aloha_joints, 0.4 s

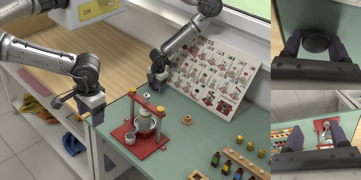R joints 110 61 -124 112 94 -72 -43, 471 -341 326, 0 0 -100, -100 0 0, 60. L joints 71 35 -143 120 32 -51 -155, 246 211 20, 0 0 -100, 100 0 0, 64. Torso joints 456. Base. Camera 1067 -728 994, -56 54 -63, 68 73 2
[1.239, 0.609, -2.503, 2.088, 0.563, -0.896, -2.711, 0.68, 1.927, 1.059, -2.161, 1.950, 1.632, -1.254, -0.742, 0.64, 0.456, 0.000, 0.000, 0.000]

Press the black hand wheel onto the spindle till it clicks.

[1.239, 0.609, -2.503, 2.088, 0.564, -0.896, -2.711, 0.25, 1.927, 1.059, -2.161, 1.950, 1.633, -1.254, -0.743, 0.64, 0.456, 0.000, 0.000, 0.000]
